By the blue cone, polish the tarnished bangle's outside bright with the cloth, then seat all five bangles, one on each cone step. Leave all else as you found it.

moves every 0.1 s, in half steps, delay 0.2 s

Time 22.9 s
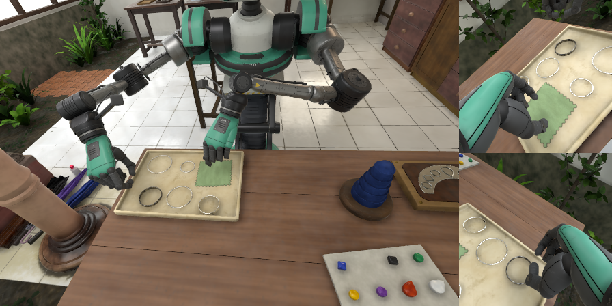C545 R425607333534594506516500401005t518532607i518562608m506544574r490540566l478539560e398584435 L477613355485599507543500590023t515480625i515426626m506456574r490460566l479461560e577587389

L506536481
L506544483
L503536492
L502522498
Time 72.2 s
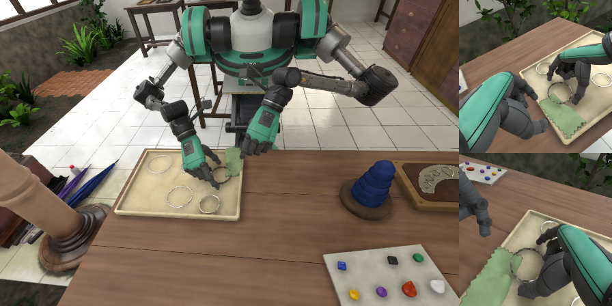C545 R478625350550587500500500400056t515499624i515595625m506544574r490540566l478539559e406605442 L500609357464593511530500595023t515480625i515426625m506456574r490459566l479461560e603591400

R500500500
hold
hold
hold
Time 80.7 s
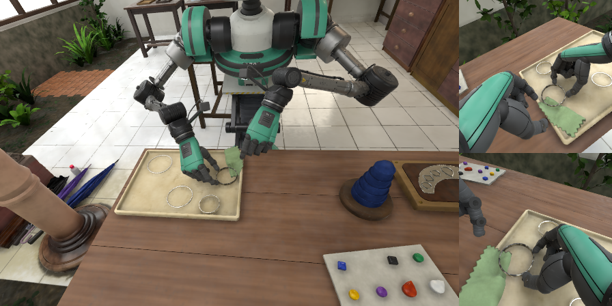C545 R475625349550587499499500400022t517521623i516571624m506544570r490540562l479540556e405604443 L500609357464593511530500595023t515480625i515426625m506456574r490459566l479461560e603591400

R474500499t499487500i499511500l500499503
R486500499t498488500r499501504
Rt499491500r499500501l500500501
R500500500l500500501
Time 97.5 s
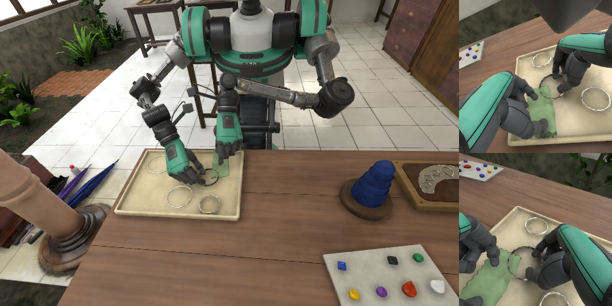C545 R467625348550586503505500400010t514529624i515564625m506544574r490540566l478539559e402602445 L479621362476597497480498598023t515480625i515426625m506456574r490459566l479461560e569595392

Rt501499501i500503501m500500501r500500501l500500501
Ri499505501m500500502r500500502l500500502
hold
Rt499497501
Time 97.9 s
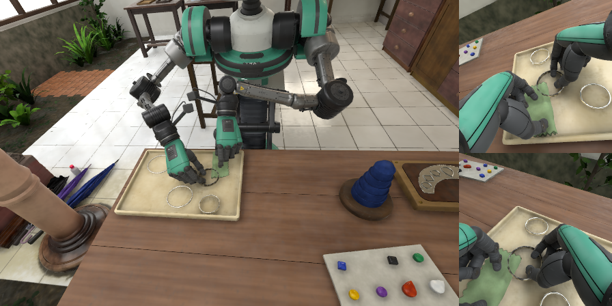C545 R467625348550586503505500400008t515531624i516564625m506544574r490540566l479539559e402602445 L479623363475597497480498598023t515480625i515426625m506456574r490459566l479461560e569595393

hold
L500498498
Rt499498500
L500498498
Rt499498500
Rt499498500
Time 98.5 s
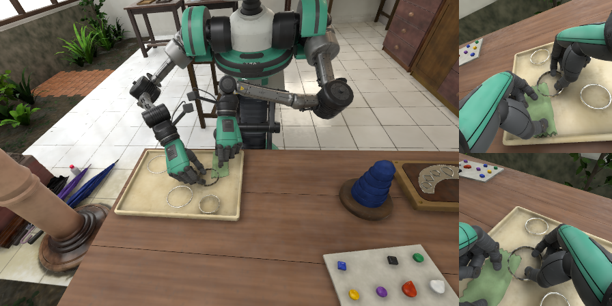C545 R467625348550586503505500400010t515529625i515565625m506544574r490540566l478539560e402602445 L479623362475597497480498598023t515480625i515426625m506456574r490459566l479461560e569595393

hold
L500502500
L500506502
L500508502
L500510502
L502510500
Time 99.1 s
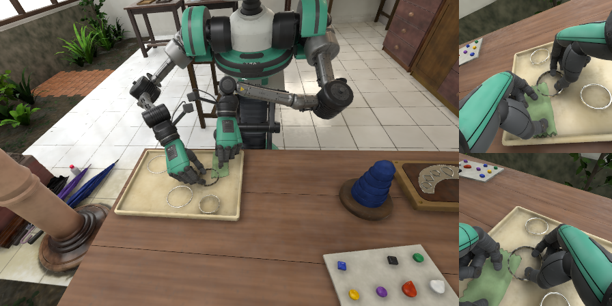C545 R467625348550586503505500400011t515528624i515565625m506544574r490540566l478539560e402602445 L479624362475597497480498598023t515480625i515426625m506456574r490459566l479461560e570596393

L502510502
L500510502
Rt499499500 L500510502
L500500500
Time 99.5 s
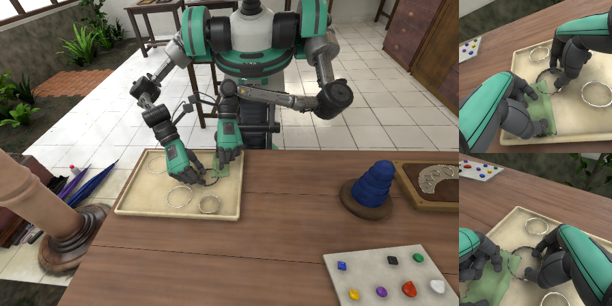C545 R467625348550586503505500400011t515528624i515565625m506544574r490540566l478539560e402602445 L479626362475597496480499598023t515480624i515426625m506456574r490459566l479461560e570597393

Li500501500
Rt499500500
hold
hold
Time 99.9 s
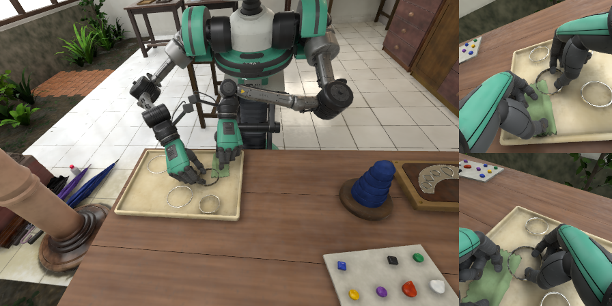C545 R467625349550586503505500400012t515528624i515565625m506544574r490540566l478539560e402602445 L480626362475597497480499598023t515480624i515426625m506456574r490459566l479461560e570597393

Rt499501500
Lt499500500
L498502500i499501500
L498504500
Rt499501500
hold
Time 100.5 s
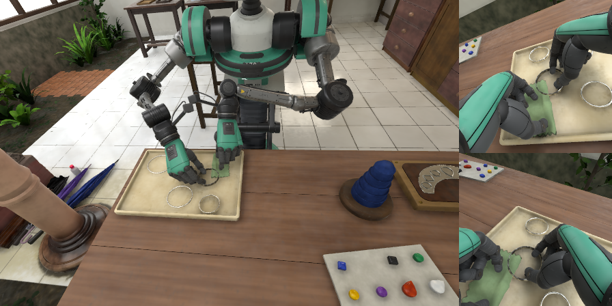C545 R467625349550586503505500400011t515528625i515565625m506544574r490540566l478539560e402602445 L479626362475597496480499598023t515480624i514426625m506456574r490459566l479461560e570597393

Rt499502500
hold
Lt500499500i500503500
L500506500t500495500i500506500
hold
Rt499501499 L498508500502500498500t500495500i500506500
Lt500495500i500507500
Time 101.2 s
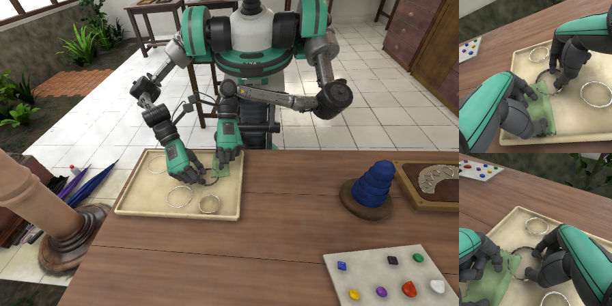C545 R467625349550586503505500400010t515529625i515565625m506544574r490540566l478539560e402602445 L479626362475597496480499598020t515477624i514428626m506457574r490459566l479461560e570597393

Lt500495500i501507500
Lt500495500
Lt500495500i501502499
Lt500495500i500501499
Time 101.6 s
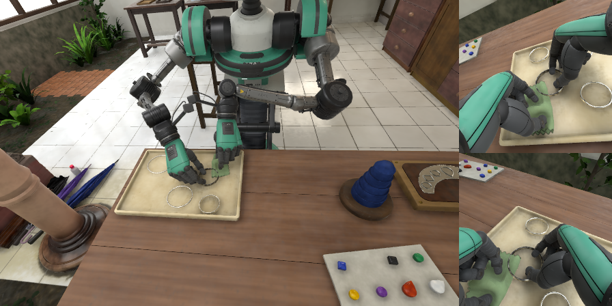C545 R467625349550586503505500400010t514530624i515565625m506544574r490540566l478539560e402602445 L479626362476597496480499598012t515472625i515432626m506456574r490459566l479461560e569596393

Rt500499500 Lt500495500
Lt500495500
Lt500494500
Lt500493499
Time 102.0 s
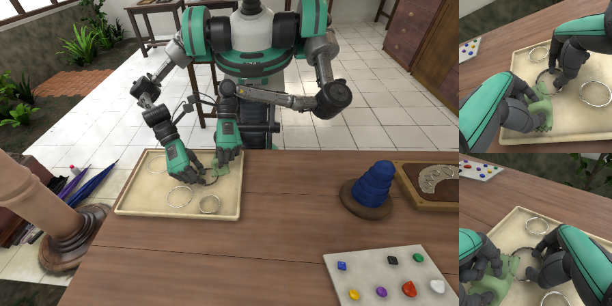C545 R467625349550586502505500400010t514529624i515565625m506544574r490540566l478539560e402602445 L479626363476597497481498598008t515468625i515433625m506456574r490459566l479461560e569597393

Rt501500501 L502510498t500497499i500502500
Lt500493498i501507499m500500499r500500499l500500499
Lt500490496i501511497m500500497r500500497l500500497
Lt500488496i501512497
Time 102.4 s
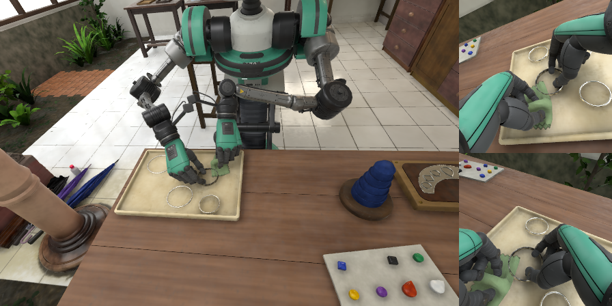C545 R467625349550586502505500400010t515529625i515565625m506544574r490540566l478539560e402602445 L479626362476597497481498598003t516463624i515434625m506456574r490459566l479461559e569597393

Lm500500497r500500497l501500497
Lm500500497r500500497
L500506500m500500497l501499498
Rt500500499 Lt500493498i501506498m500500497r499500497l500500498
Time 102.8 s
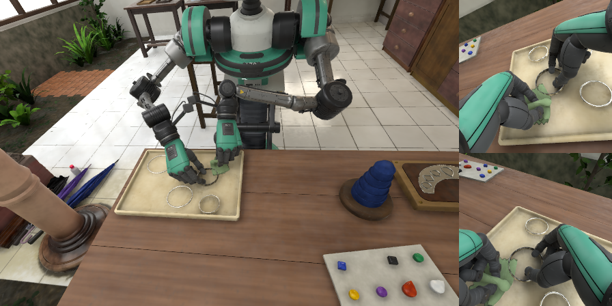C545 R467625349550586503505500400010t515529625i515565625m506544574r490540566l478539560e402602445 L479626362476597497480499598000t517457623i516441624m506456570r491460562l479461556e569597393

Lm500500497l500500498
Lm500500497r500500497l500500498
Li501507498m500500497r500499497l500499498
Lm500500497
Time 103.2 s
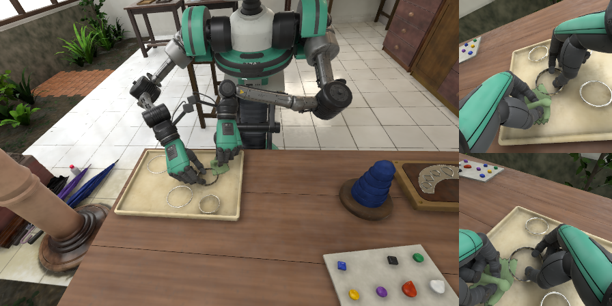C545 R467625349550586502505500400010t515529624i515565625m506544574r490540566l478539560e402602445 L479626362476597497480499598000t517457623i516441624m507456566r490460559l479460553e569597393

L502502500m500499498l500499499
Rt500500501 L506500499m500499498r500499499l500499499
L514498501t500493497
L520498502r500499499l500499499
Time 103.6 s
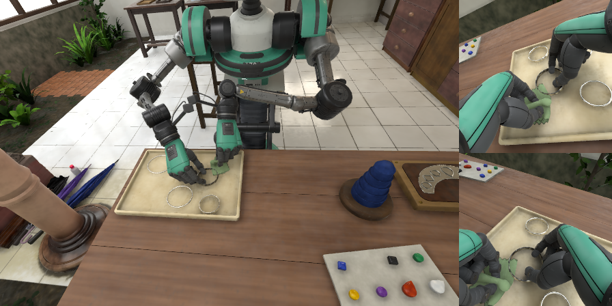C545 R467625349550586503505500400010t515529624i515564625m506544574r490540566l478539560e402602445 L479626362476597497481498598000t517457623i516441624m507455563r490459557l478459551e570597393

L524498502r499499499
L526496497500502502500
L526492495498504504500
R502498500 L525486487499512512500r500499500
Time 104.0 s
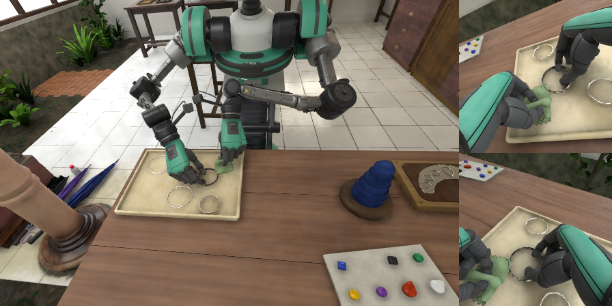C545 R467625348550586503505500400010t515529625i515565625m506544574r490540566l478539560e402602445 L484625362476597497481498598000t517457623i516441624m507455562r490458556l478458551e574597394

R506494499t499499499 L524478477498522520500
R510486499 L523472470499528526500
R510478499 L521468468497530528500
R506476499 L517472470497526526500e564490518
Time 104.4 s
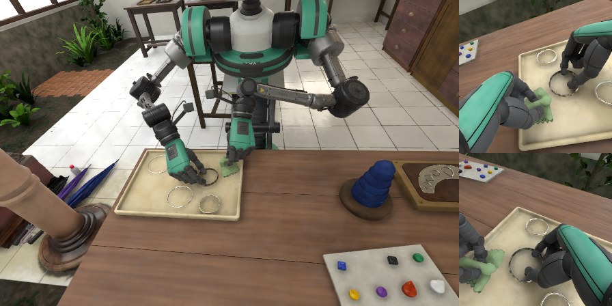C545 R468623348550586503505500400011t515529624i515565625m506544574r490540566l478539560e403602444 L488621358463593500495498600000t517457623i516441624m507455562r490457556l478458551e587597396

R504478502 L514478478498520520500e548490515
R502486500t500501501 L507486487499510512500
hold
hold
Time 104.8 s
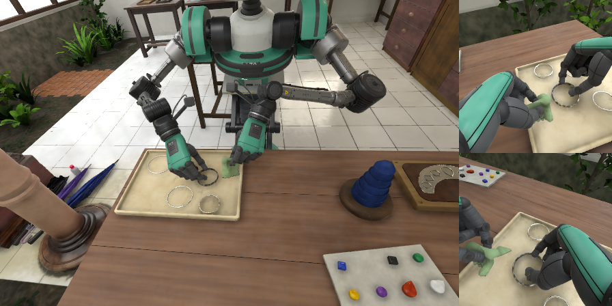C545 R469619348550586502505500400011t515528624i515565625m506544574r490540566l478539560e403601443 L491616354450587505509500600000t517457623i516441624m507455562r490457556l478458551e597596399

hold
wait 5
Rt500496500i500503500 L500500500500502500500
Rt500491500i500509500
R500500500500502500500t500486500i500514500
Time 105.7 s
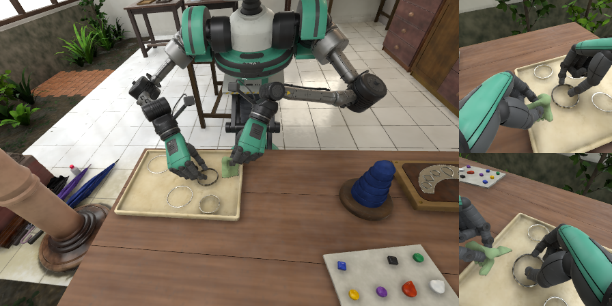C545 R469619348550586503505500400011t515528625i515565625m506544574r490540566l478539560e403601443 L491616354450587505510500600000t517457623i516441624m507455562r490457556l478458551e597596399

Rt501483499i500517500
R500500500500502500500t501482500i500517500
R500500500500502500500t500483500i500516500
R500500500500502500500
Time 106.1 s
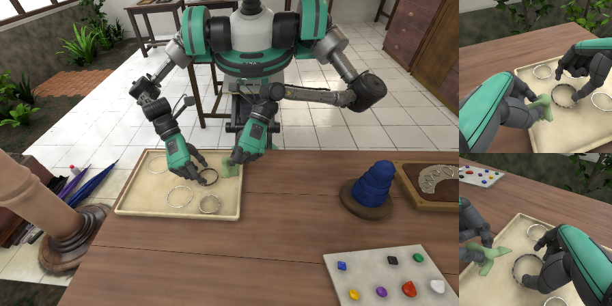C545 R469619348550586502504500400040t515510625i515585626m506544574r490540566l478539560e403601443 L491616354450587505510500600000t517457623i516441624m507455562r490457556l478458551e597596400

R500500500500502500500 L500500502
R500500500500502500500
R500502500500502500500
R500502500500502500500
